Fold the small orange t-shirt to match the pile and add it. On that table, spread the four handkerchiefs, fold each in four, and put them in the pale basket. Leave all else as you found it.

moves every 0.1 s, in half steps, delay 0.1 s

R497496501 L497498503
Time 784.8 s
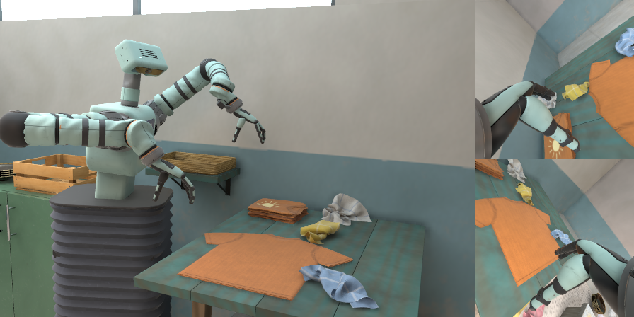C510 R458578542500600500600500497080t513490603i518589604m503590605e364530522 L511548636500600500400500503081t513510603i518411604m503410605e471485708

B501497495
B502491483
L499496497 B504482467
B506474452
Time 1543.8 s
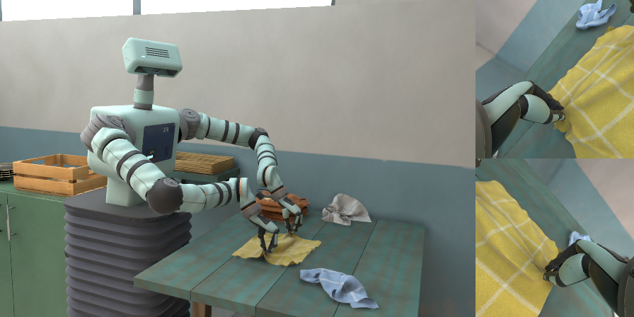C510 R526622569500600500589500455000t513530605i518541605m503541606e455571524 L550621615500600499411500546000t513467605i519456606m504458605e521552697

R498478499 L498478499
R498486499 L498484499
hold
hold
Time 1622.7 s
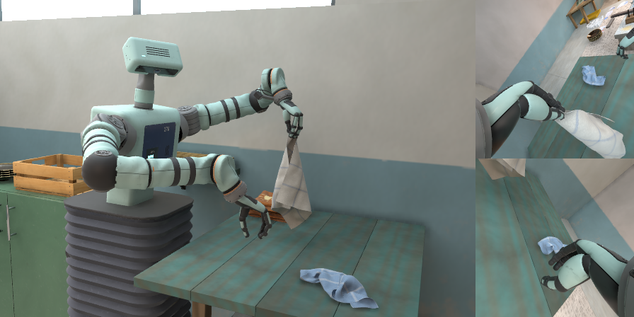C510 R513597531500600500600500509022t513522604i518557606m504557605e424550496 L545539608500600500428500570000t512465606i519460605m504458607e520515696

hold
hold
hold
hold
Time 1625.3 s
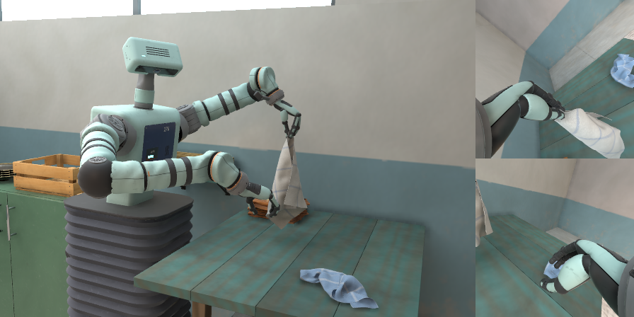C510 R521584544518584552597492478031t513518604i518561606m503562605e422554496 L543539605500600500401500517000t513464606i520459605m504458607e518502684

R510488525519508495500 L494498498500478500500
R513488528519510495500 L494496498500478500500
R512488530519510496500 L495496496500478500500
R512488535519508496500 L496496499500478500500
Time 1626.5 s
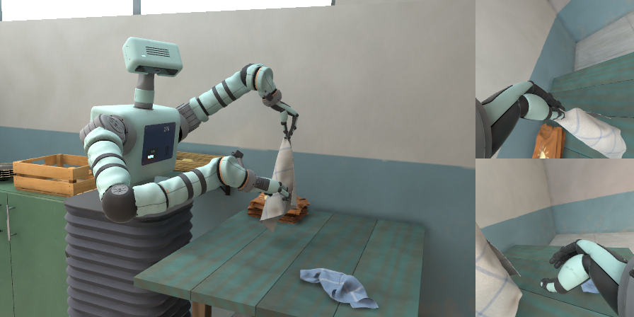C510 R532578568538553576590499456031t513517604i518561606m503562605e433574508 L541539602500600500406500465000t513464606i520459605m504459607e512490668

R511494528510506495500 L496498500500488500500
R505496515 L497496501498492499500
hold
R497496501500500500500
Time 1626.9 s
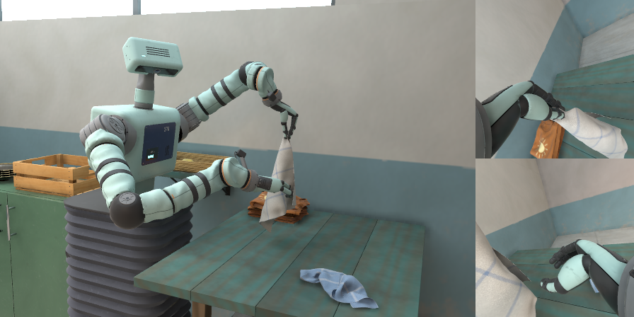C510 R534578572541548578589499454031t513517604i518561606m503562605e435577511 L541539602500600500409500459000t513464606i520459605m504459607e511489667

R497498501
hold
hold
hold
hold
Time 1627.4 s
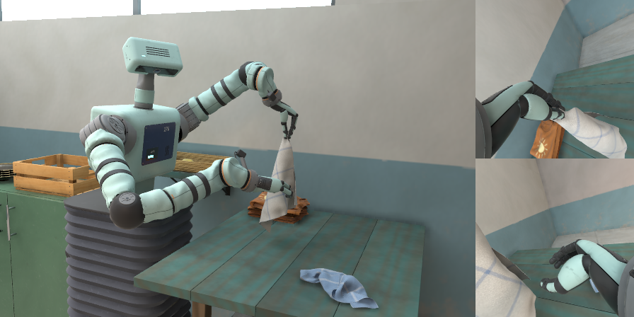C510 R534578572541548578589499454031t513517604i518561606m503562605e435577511 L541539602500600500409500460000t513464606i520459605m504459607e511489667

hold
hold
hold
hold
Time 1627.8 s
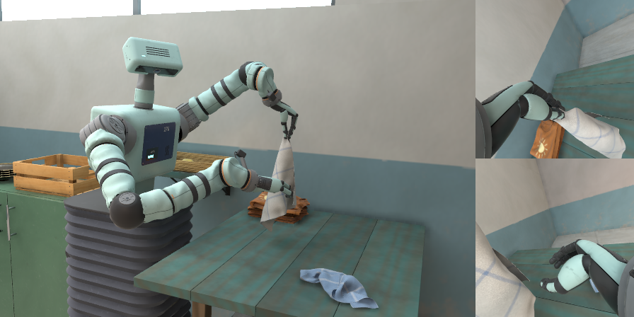C510 R534578572541548578589499454031t513517604i518561606m503562605e435577511 L541539602500600500409500460000t513464606i520459605m504459607e511489667

hold
hold
hold
hold
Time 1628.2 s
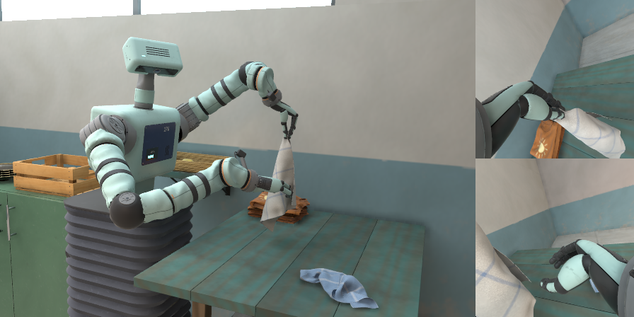C510 R534578572541548578589499454031t513517604i518561606m503562605e435577511 L541539602500600500409500460000t513464606i520459605m504459607e511489667

hold
hold
hold
hold
hold
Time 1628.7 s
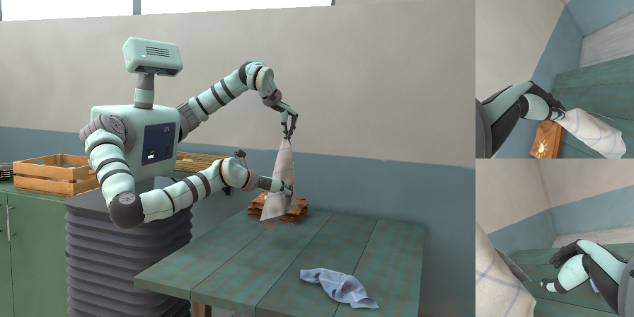C510 R534578572541548578589499454031t513517604i518561606m503562605e435577511 L541539602500600500409500460000t513464606i520459605m504459607e511489667

hold
hold
hold
hold
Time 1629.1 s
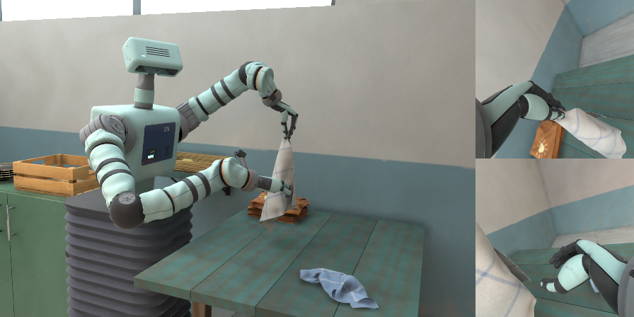C510 R534578572541548578589499454031t513517604i518561606m503562605e435577511 L541539602500600500409500460000t513464606i520459605m504459607e511489667

hold
hold
hold
hold
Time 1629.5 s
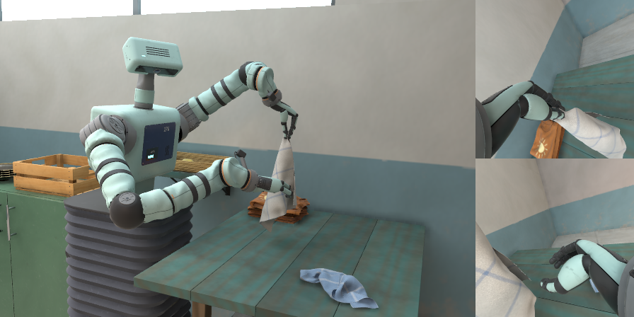C510 R534578572541548578589499454031t513517604i518561606m503562605e435577511 L541539602500600500409500460000t513464606i520459605m504459607e511489667

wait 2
R507498509500496500500t500502500i500497500m500499500
R519502518500492500500t500505500i500495500m500495500
R529506524500488500500
R536508529500486500500t500504499i500496499m500499499
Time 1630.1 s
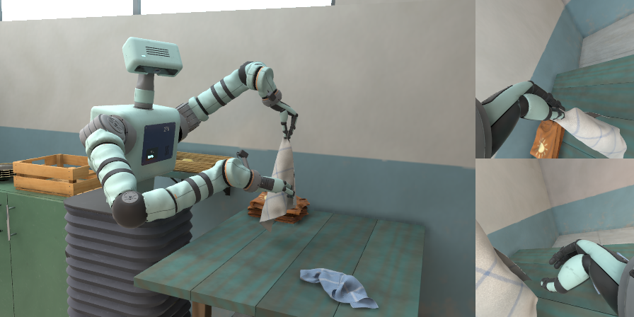C510 R537579574537548579591500458025t513520604i518557606m504559605e439576512 L541539601500600500409500460000t513464606i520459605m504459607e511489667

R533510530500484500500t500501500i500499500m500498500
R529508531500482500500
R526508527500484500500i500501500
R520508525500486500500
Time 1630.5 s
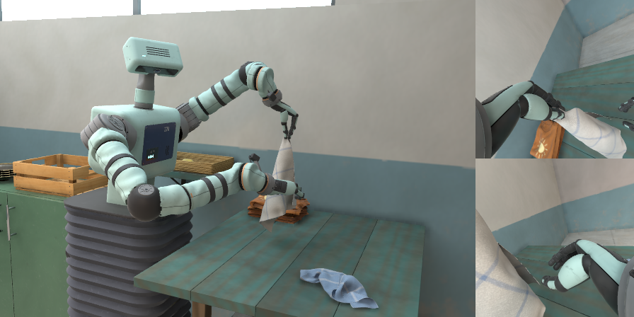C510 R545581581526548584595500470021t513522604i518556606m504556605e447571516 L541539602500600500409500460000t513464606i520459605m504459607e511489667

R513508527
R510508525
R507508526
R506508524
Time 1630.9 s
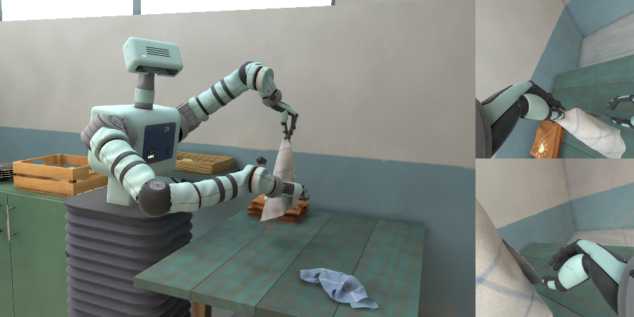C510 R548584586522548585597500475021t513522604i518556605m504556605e451572520 L541539602500600500409500460000t513464606i520459605m504459607e511489667

R504508523
R505508521
R504508519
R502508518
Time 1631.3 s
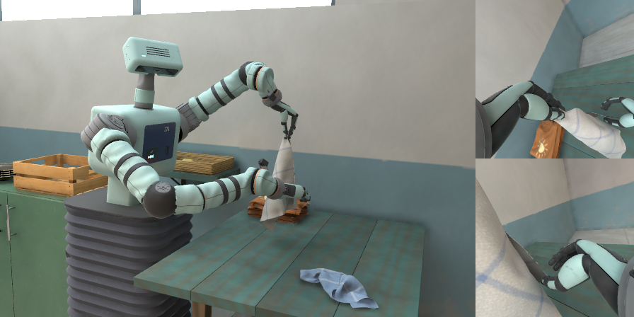C510 R550587591522548585597500475021t513522604i518556605m504556605e453574523 L541539602500600500409500460000t513464606i520459605m504459607e511489667

R499506514
R498502510
R498500506
hold
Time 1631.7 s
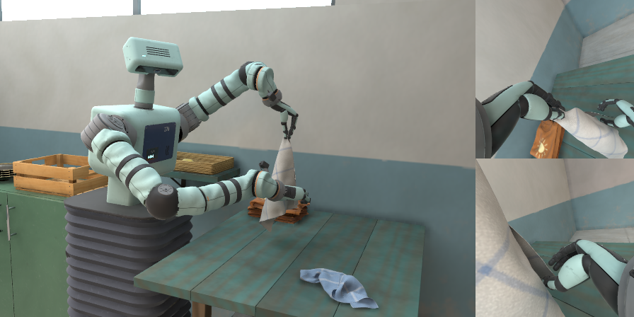C510 R550588593522548585597500475021t513522604i518556605m504556605e454575525 L541539602500600500409500460000t513464606i520459605m504459607e511489667

R497498501500498500500
hold
hold
hold
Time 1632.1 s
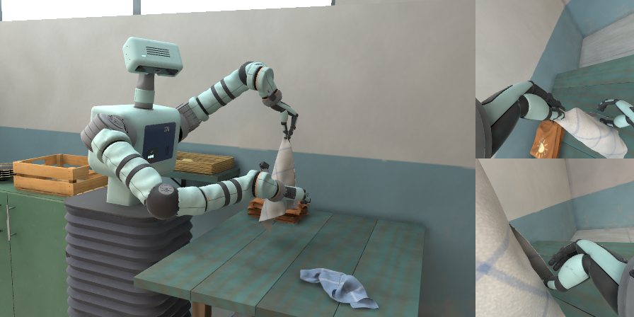C510 R550589593522548585597500475021t513522604i518556605m504556605e454575525 L541539602500600500409500460000t513464606i520459605m504459607e511489667

hold
hold
R497496501
Rt500505500i500495500m500495500
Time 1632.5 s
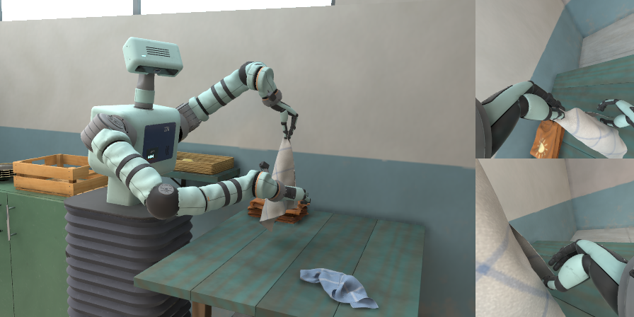C510 R550589593522548585597500475021t513522604i518556605m504556605e454574525 L541539602500600500409500460000t513464606i520459605m504459607e511489667

hold
Rt500505500i500495500m500495500
Rt500504500i500495500m500495500
Rt500504500i500495500m500495500
